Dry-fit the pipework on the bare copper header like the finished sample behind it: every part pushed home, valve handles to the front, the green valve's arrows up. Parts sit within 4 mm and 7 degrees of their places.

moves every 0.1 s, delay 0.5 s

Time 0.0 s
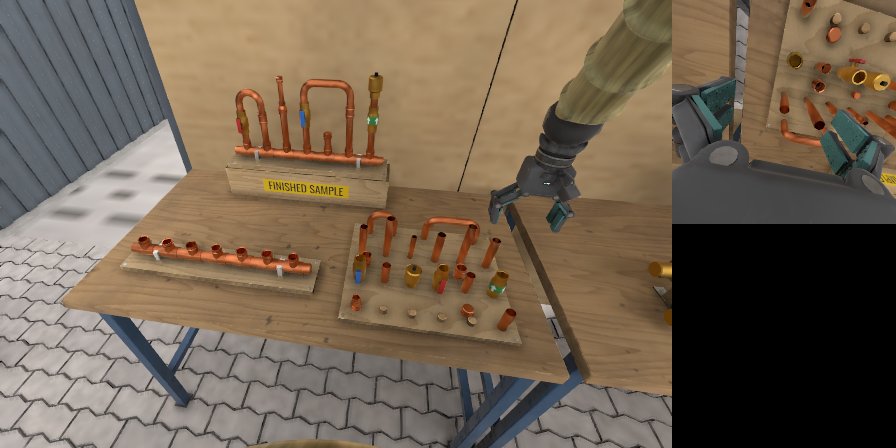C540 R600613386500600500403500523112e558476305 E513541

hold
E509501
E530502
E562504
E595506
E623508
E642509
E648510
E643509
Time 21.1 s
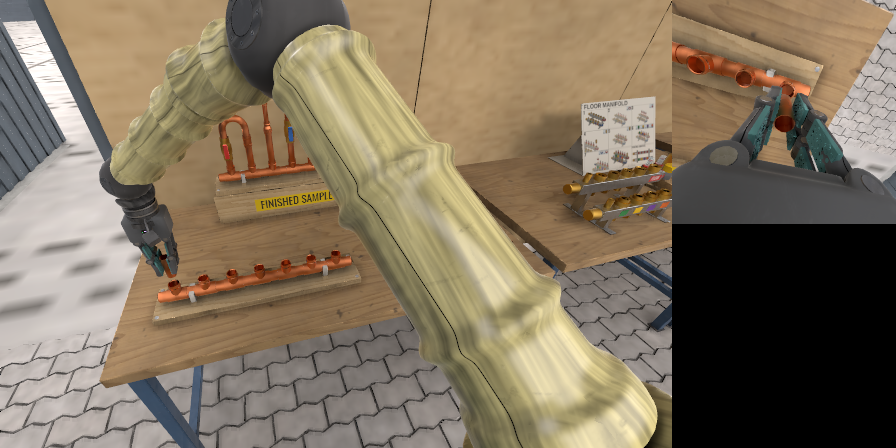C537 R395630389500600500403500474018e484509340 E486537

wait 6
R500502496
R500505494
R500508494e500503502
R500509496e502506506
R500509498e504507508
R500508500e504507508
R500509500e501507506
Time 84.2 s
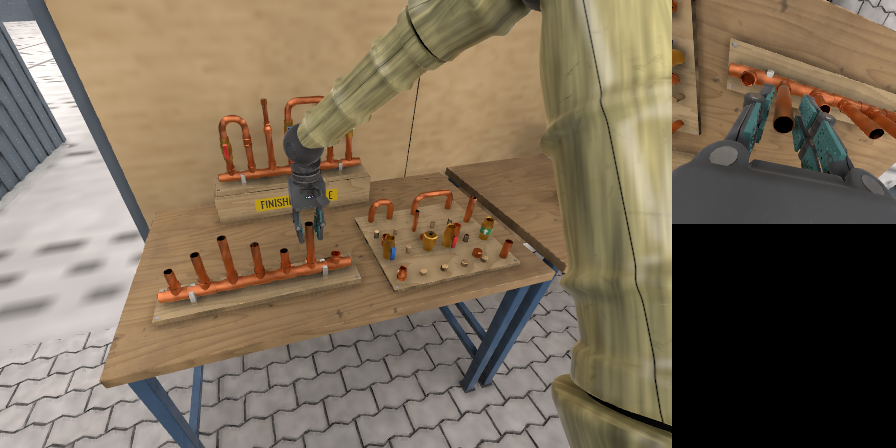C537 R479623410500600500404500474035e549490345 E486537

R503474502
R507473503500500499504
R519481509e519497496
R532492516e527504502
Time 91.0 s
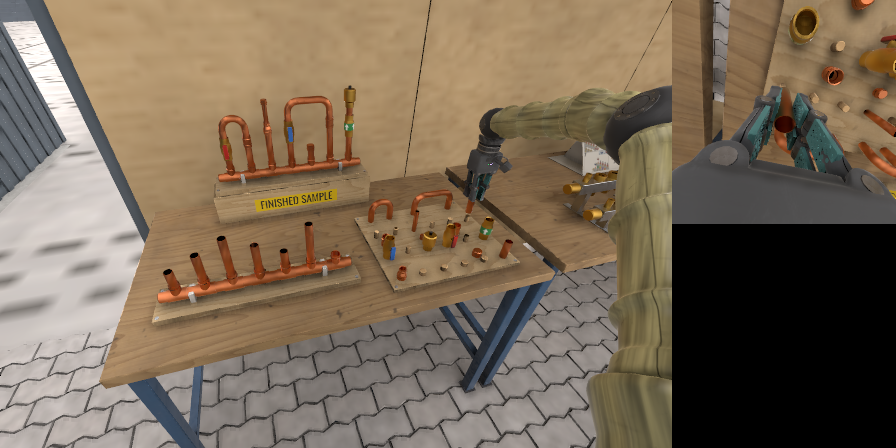C537 R610632473500600500403500474018e607536357 E486537

R452495476e490478493
R452495476e488479494
R452495476e487480495
R452495476e485481496
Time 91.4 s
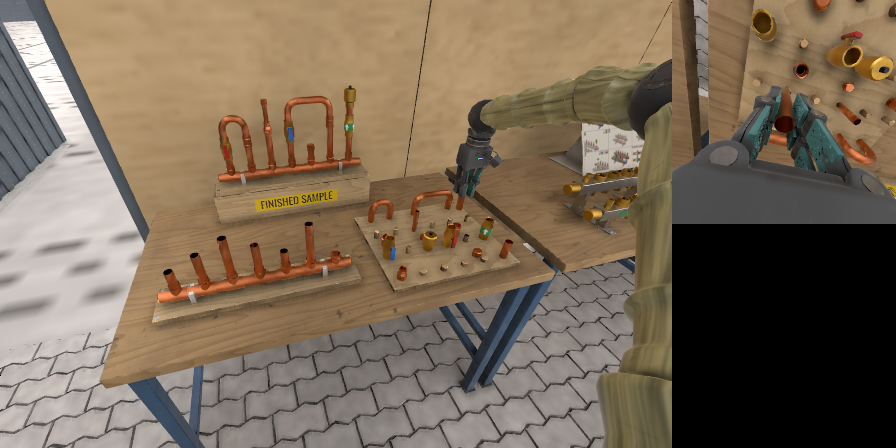C537 R597627466500600501404500474018e606527353 E486537

R452496476e484482496
R452496476e482483497
R452495476e481484498
R452495476e480484498
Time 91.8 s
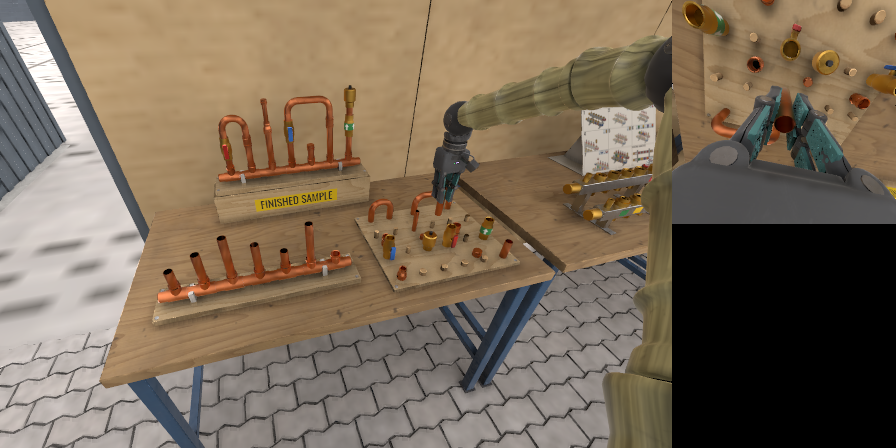C537 R576625456500600501403500474018e602516350 E486537

R452496476e478485498
R452496476e477486498
R452496476499500500500e475487498
R453496476e474487499
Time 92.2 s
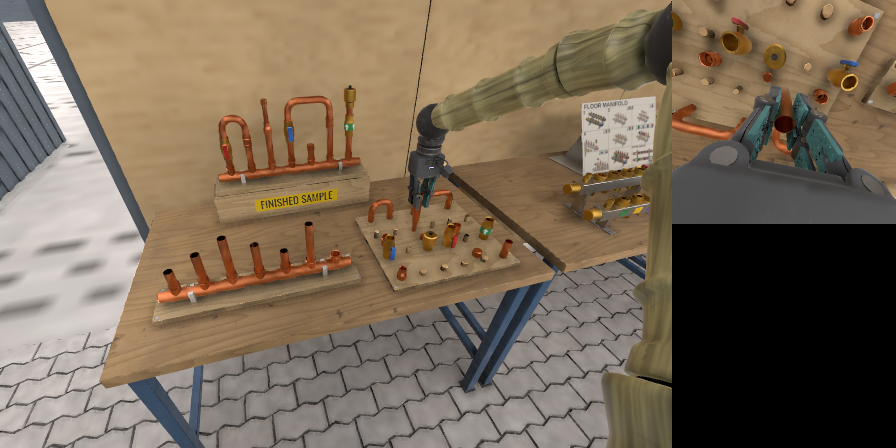C537 R556624446500600501404500474018e595508348 E486537

R453497477e474488499
R452497477e473488498
R453497476e472489498
R456498478e473491498
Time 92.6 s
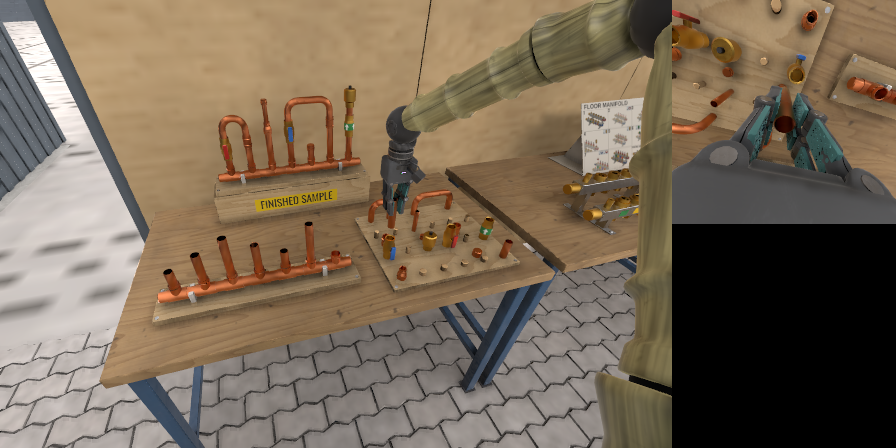C537 R535622436500600501404500474018e585501347 E486537

R461500480e476494499
R472503486e482497500
R482505491e488500502
R491504496
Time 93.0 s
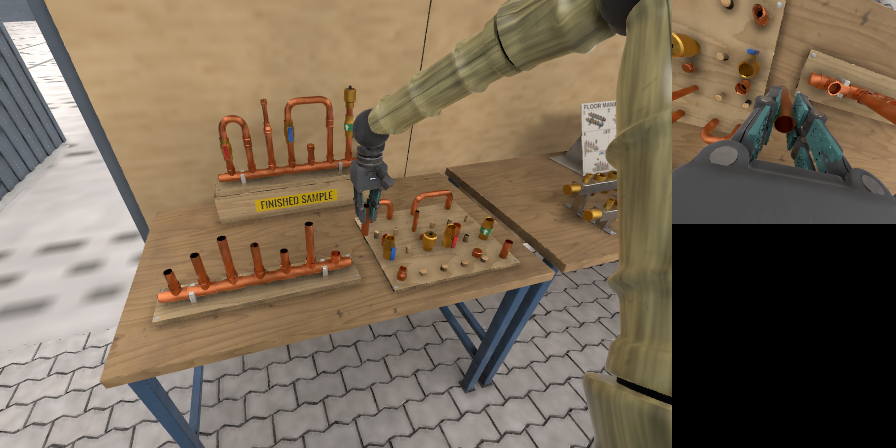C537 R512621425500600500403500474018e570494346 E486537

hold
hold
hold
hold
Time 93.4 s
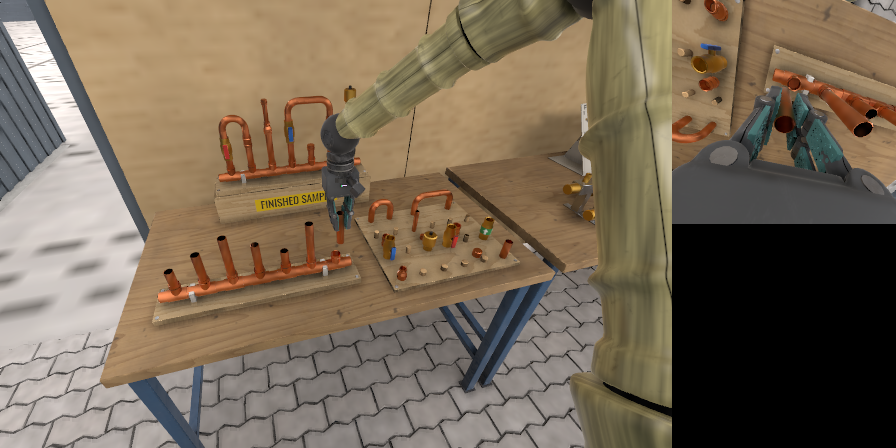C537 R498621418501600500404501474018e562492346 E486537

hold
R501500500
hold
hold
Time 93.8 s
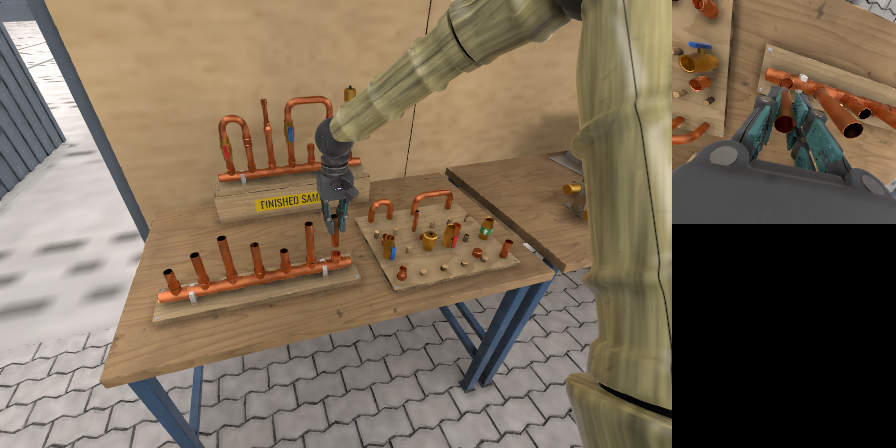C537 R496622417500600500404500474018e561493346 E486537

hold
R500503495
R500505491
R500507492
R499508494
R499510497
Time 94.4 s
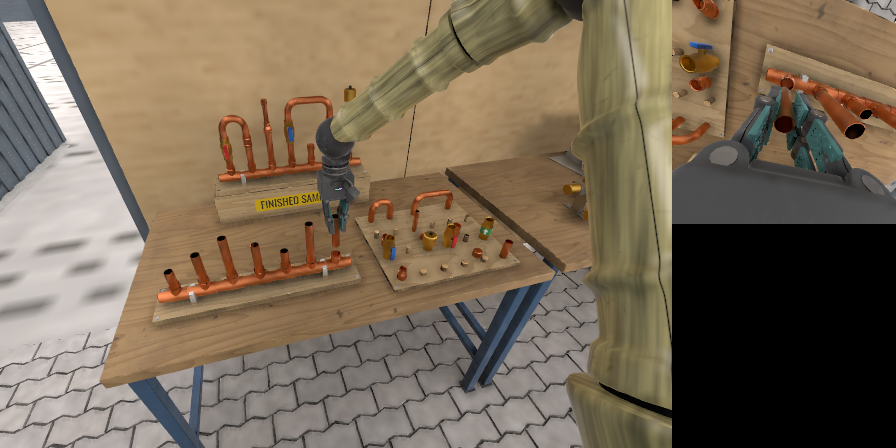C537 R496622418500600500404500474018e561493346 E486537

R500509499
R500509500
R500510500
R500512499
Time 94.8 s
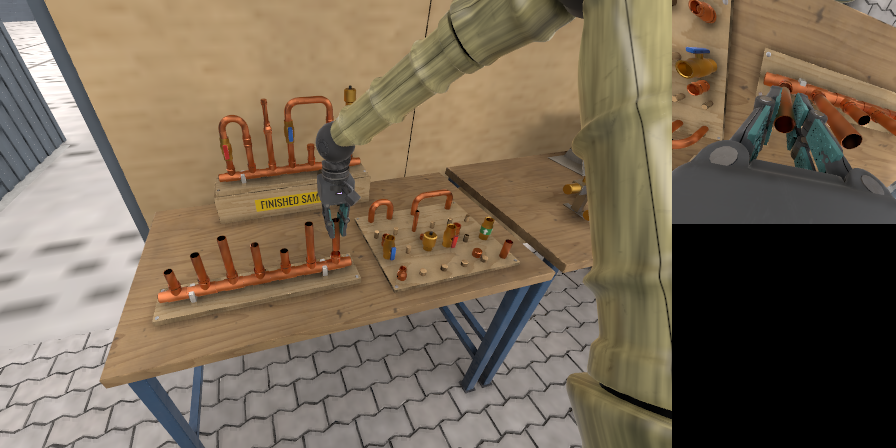C537 R496625415500600500404500474018e560492346 E486537

R500511500
R500506500
R500503499
hold
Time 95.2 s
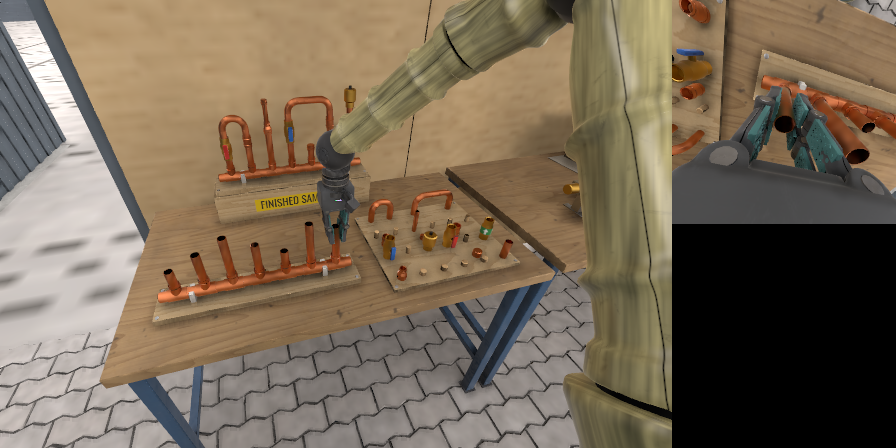C537 R496629414500600500404500474018e559494348 E486537

hold
R500500500500500500500
hold
hold
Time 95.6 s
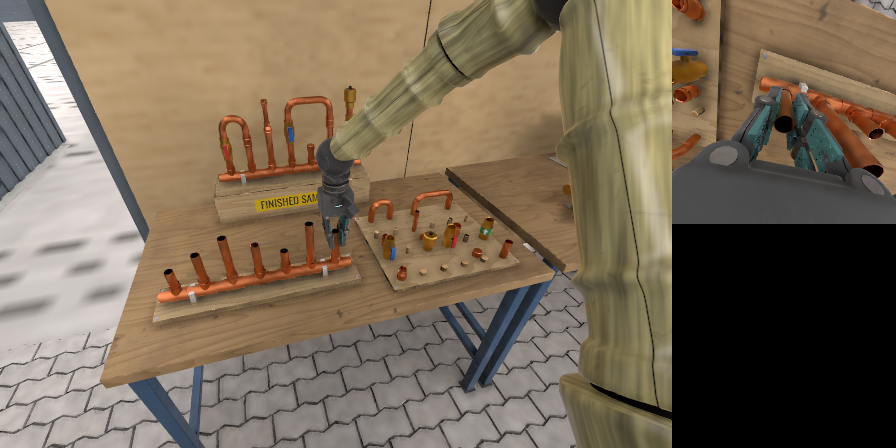C537 R496632415500600500404500474018e558495349 E486537

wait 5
R500500500500500500516
hold
hold
hold
R499498499
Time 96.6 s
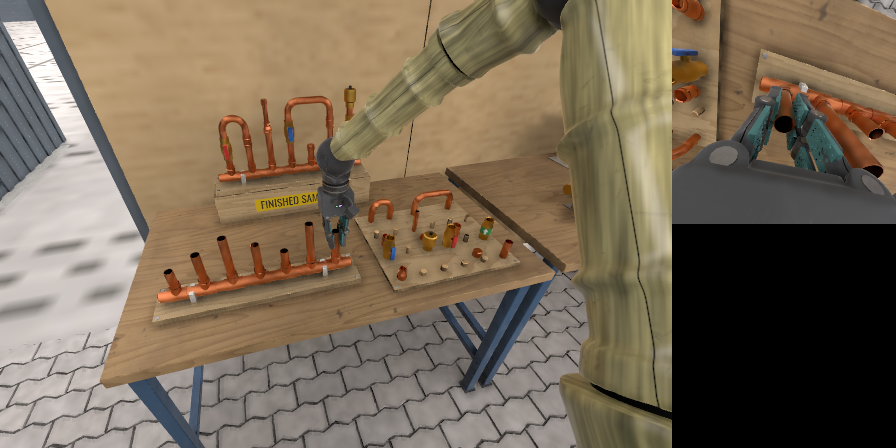C537 R496632414500600500404500474018e558495348 E486537

R500495499
R500490500
R500483500
R501478500
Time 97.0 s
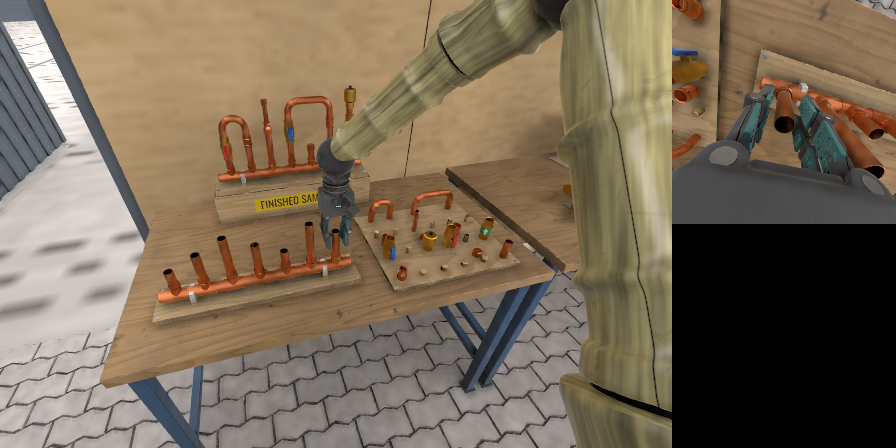C537 R496632414500600500404500474035e558495349 E486537

R504475500
R510475501500500499512
R522485503500499499500e521496493
R533496505
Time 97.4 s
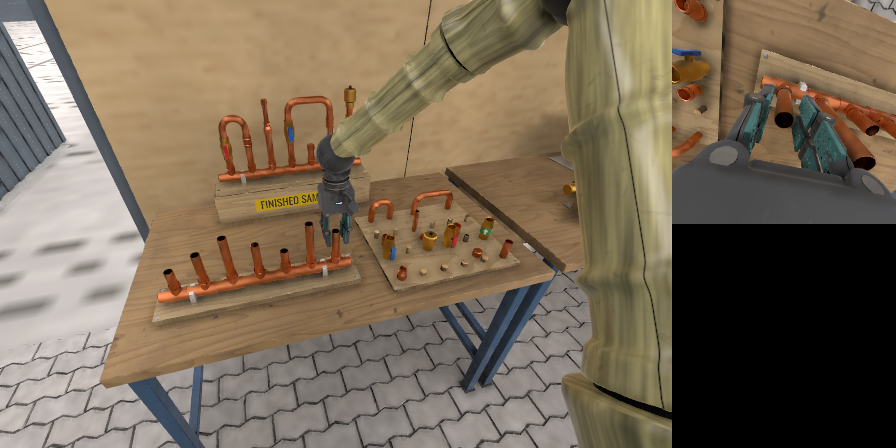C537 R496629414500600500404500474035e559494347 E486537

R544507507499498500500
R549511507500497500500
R551512507500497500500e536510497
R551511507500498500500e537511497
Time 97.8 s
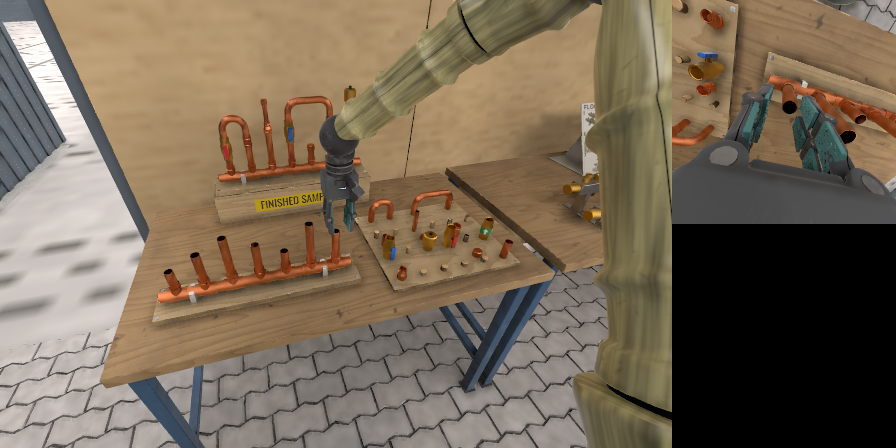C537 R499619415500600500404500474045e562489343 E486537

R552512508500498500500e535511497
R551512508500498500500e533511496
R550512507500497499500e532513496
R550512507500497499500e531513495
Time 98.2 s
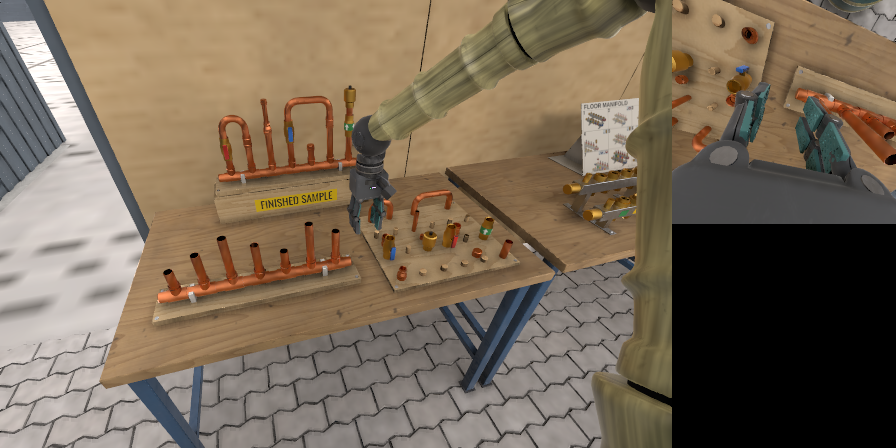C537 R518622417500600500405500470047e575491341 E486537

R551512507e531513495
R551513507501498500500e531514494
R550512508501497499500e529515494
R550512507500497499500
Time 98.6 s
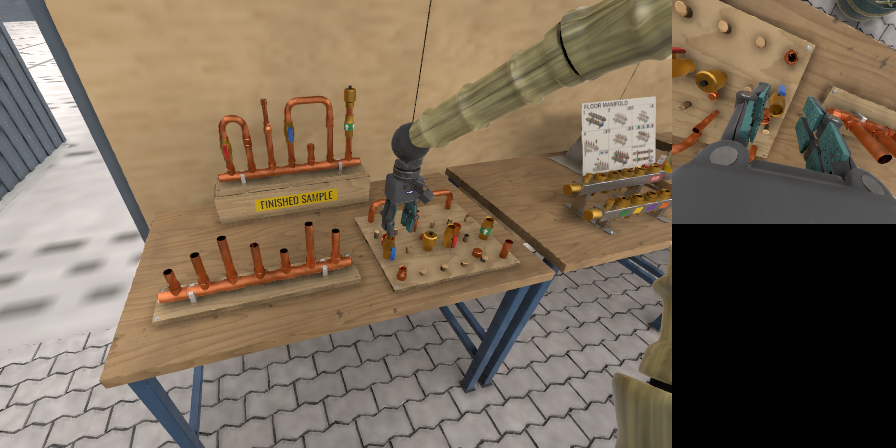C537 R541627421499600500405499467047e591496340 E486537

R551512507500498499500
R551512507500498500500
R550512508500497500500e528520493
R549513507e526521494
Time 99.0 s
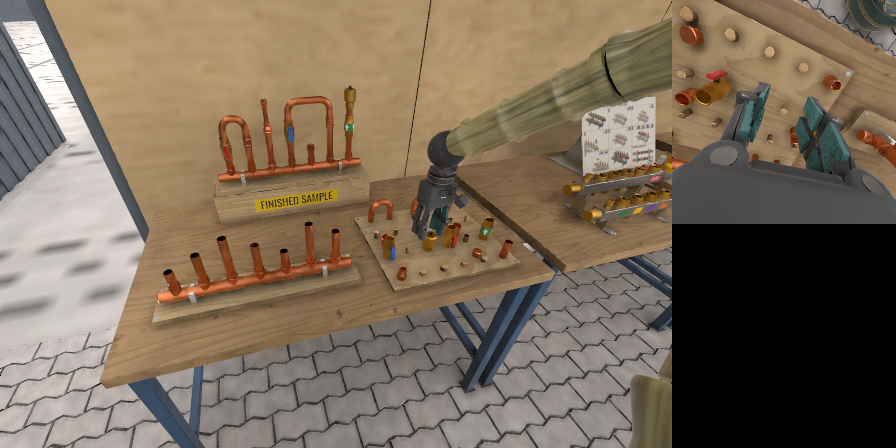C537 R566634424500600500407500463047e608504337 E486537

R544518507501498499500e520520497
R536520506e514518500
R523518503e508514503
R511513501
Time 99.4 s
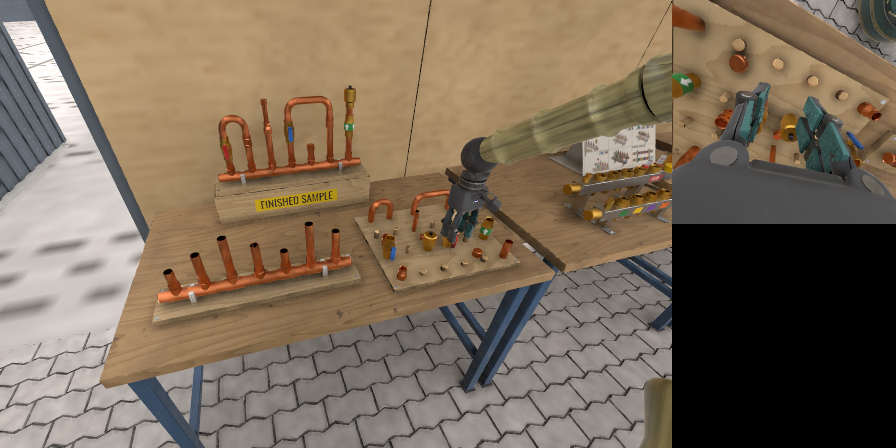C537 R585638427499600500408499460047e617509335 E486537

R503507500
hold
hold
hold
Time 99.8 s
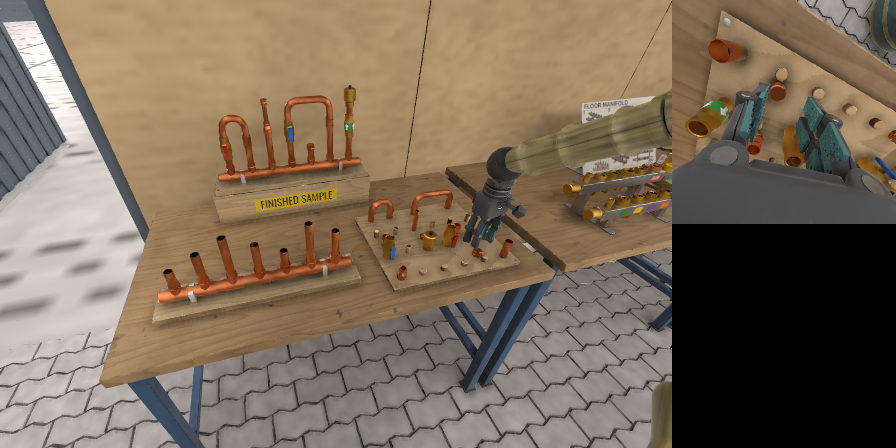C537 R603646429500600500409500458047e627518333 E486537

hold
hold
hold
R498506500
R498514500
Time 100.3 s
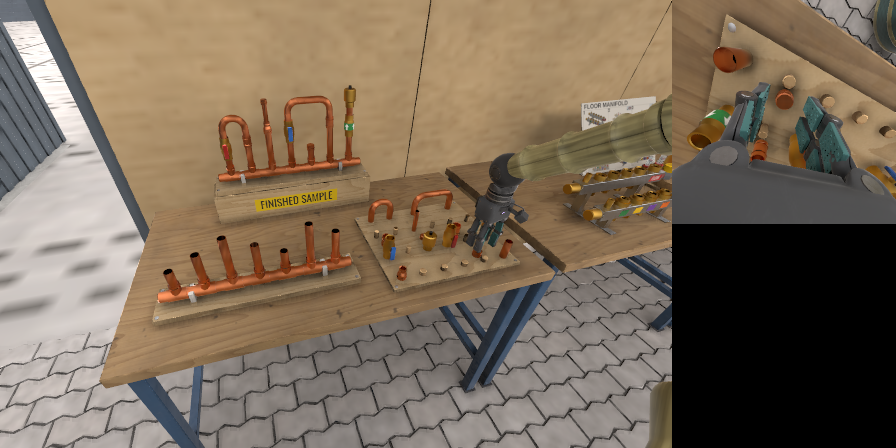C537 R605649429500600500409500458047e628521334 E486537

R499519500
R500520500
R500515500
R499509500
R499503500
R499501499
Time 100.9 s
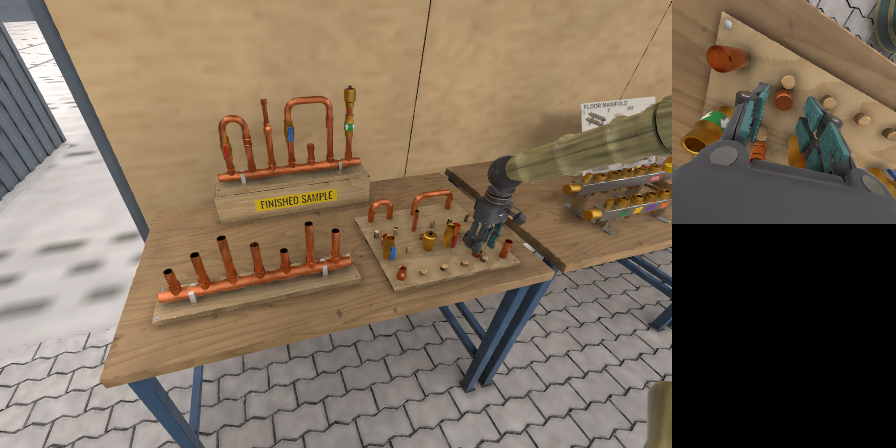C537 R605653429500600500409500458047e627523336 E486537

hold
R500500499500500500460
R500499499500500500460
R499499499500500500460
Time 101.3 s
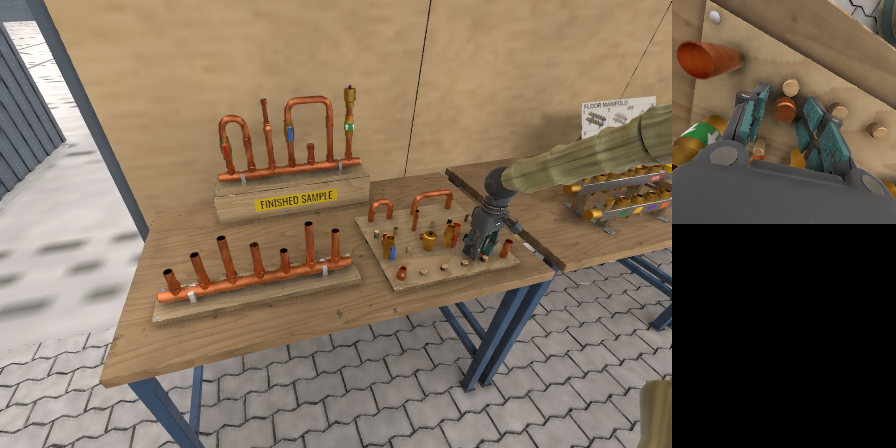C537 R605659430500600500409500458047e626525338 E486537

R499500500500500500476
hold
hold
R500495499e503500498
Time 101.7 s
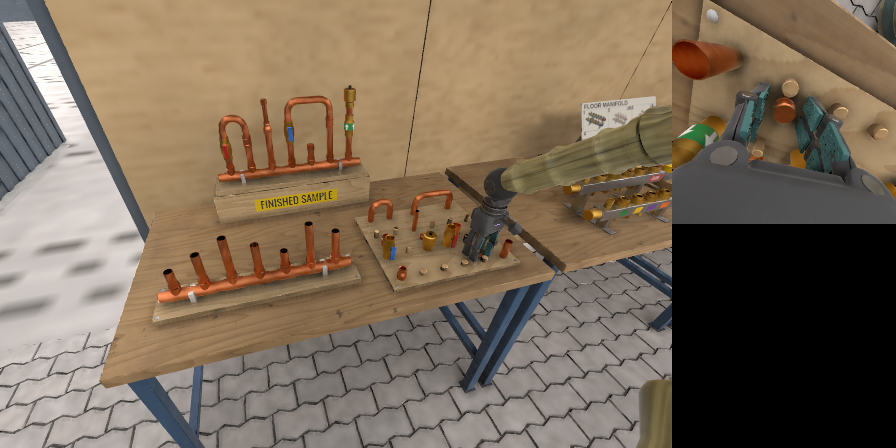C537 R605659429500600500409500458042e626525338 E486537

R500488499e504497495
R498479499e502491492
R495471499e500487491
R486466498e497482491
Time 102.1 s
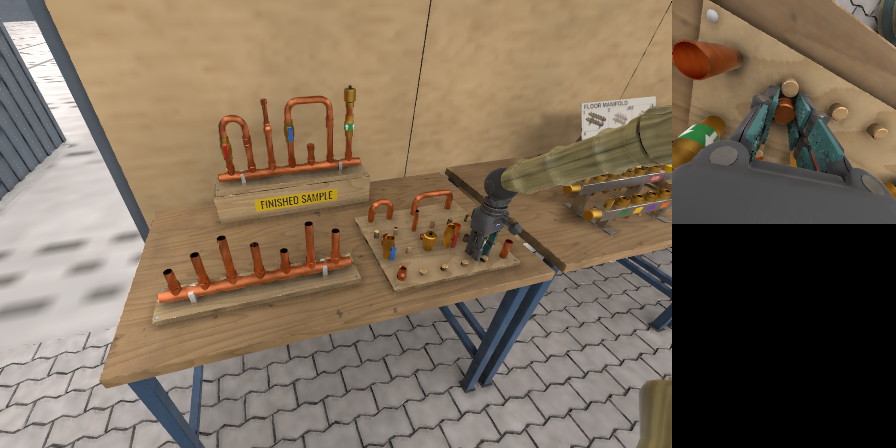C537 R605659430500600500409500458023e626525338 E486537

R474464496e491478493
R462469493499501500500e484476497
R454476492e478478502
R450482492500502500500e475480505
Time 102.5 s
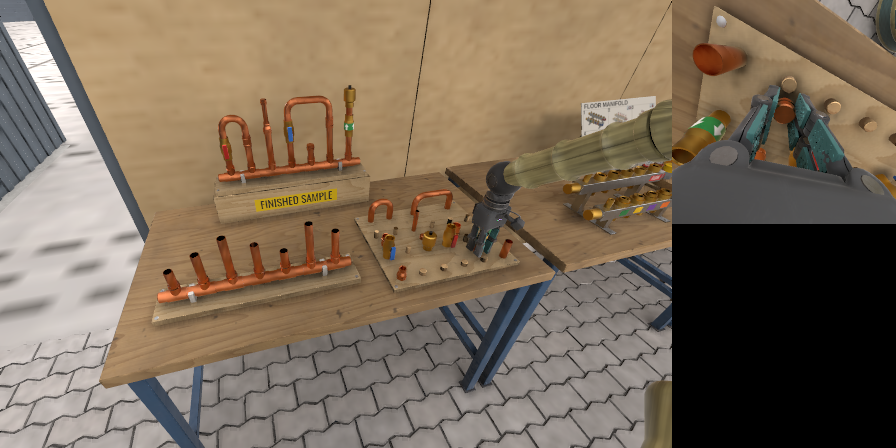C537 R604653429500600501409500458023e627523336 E486537

R449485492500502500500e475481506
R448485492500502500500e474482506
R448485491
R449485491499502501500
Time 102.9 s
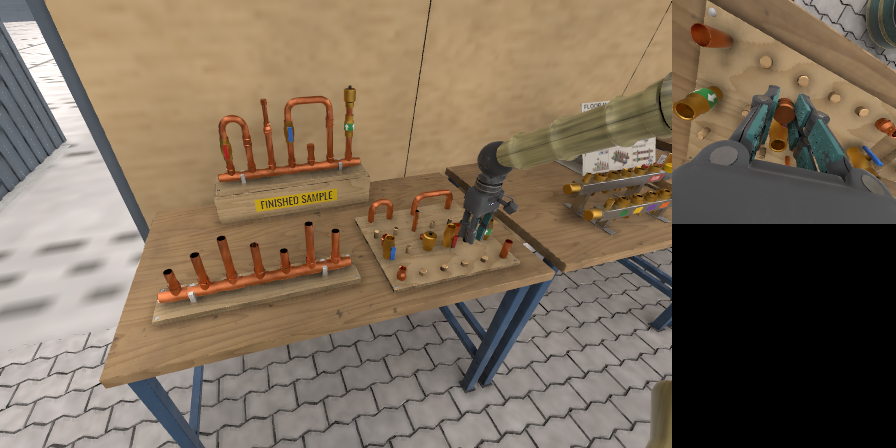C537 R589638427500600500409500459023e621512333 E486537

R449484492e472485505
R449485491500502500500e472486504
R448485491500502500500
R449484492500502500500
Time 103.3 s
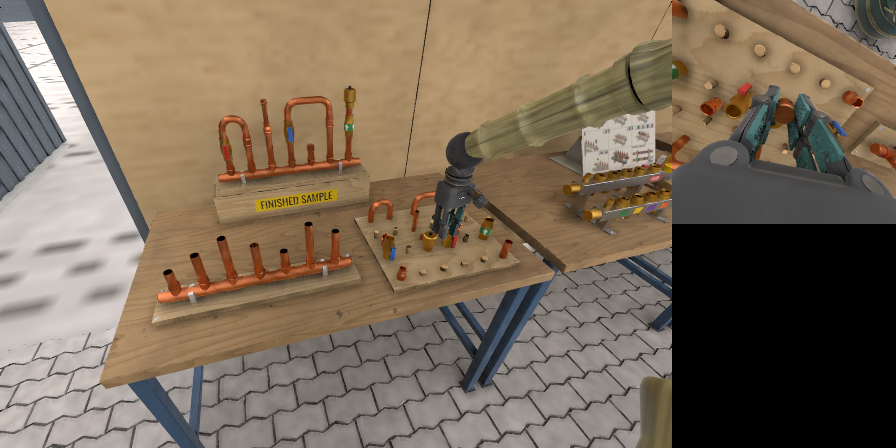C537 R570633424501600500408501461023e612505335 E486537

R449485492500502501500
R449485491500502501500e471489503
R449485491e471490503
R449485492500502500500e469490503
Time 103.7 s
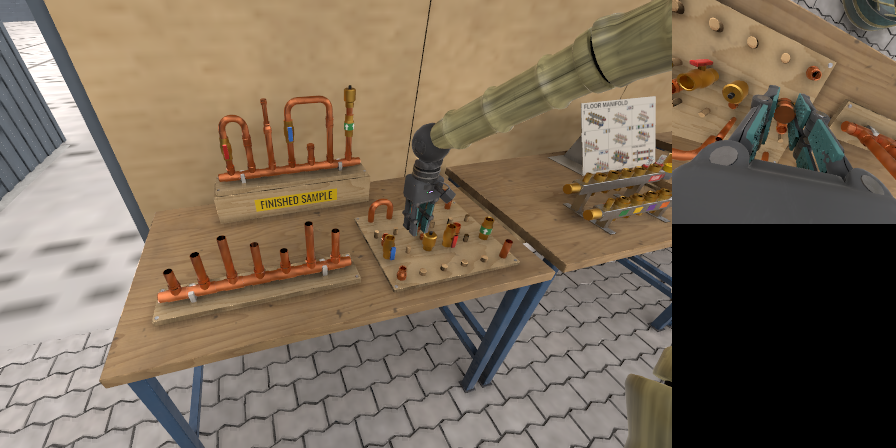C537 R545626420501600500407501464023e596496338 E486537

R449485492
R449485492500502500500
R449485491
R448486491500502501500e468495501
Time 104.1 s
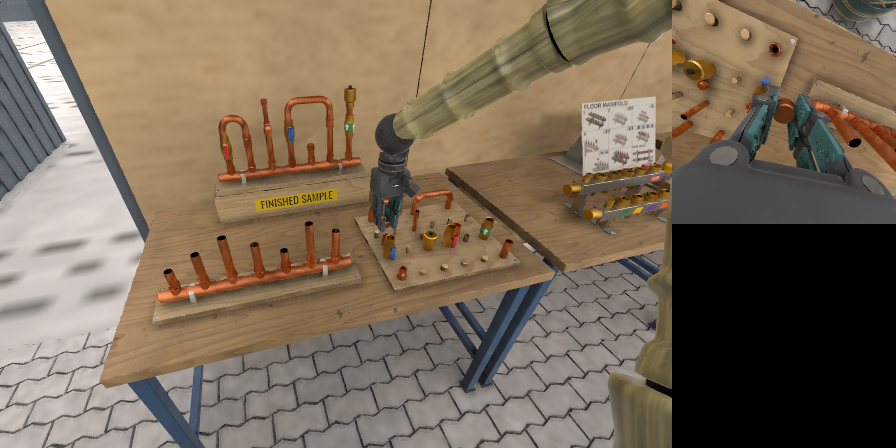C537 R526620418500600500406500467023e585492339 E486537

R448488492500502501500e468497502
R449492492500502501500e465499502
R448495492500502500500e463500502
R451502492
